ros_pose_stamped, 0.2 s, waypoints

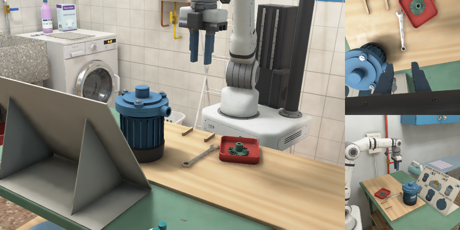R 526 188 299, -1 0 -100, -12 99 0, 30. Base. Camera 1234 792 493, -67 -66 -35, -71 71 3
pose: {position: {x: 0.5261, y: 0.1882, z: 0.2987}, orientation: {x: 0.062, y: -0.998, z: 0.001, w: 0.003}}
gripper: {position: 0.0300}
base: {forward: 0.0000, left: 0.0000, turn_left: 0.000}

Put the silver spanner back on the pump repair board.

pose: {position: {x: 0.5258, y: 0.1885, z: 0.3041}, orientation: {x: 0.062, y: -0.998, z: 0.001, w: 0.003}}
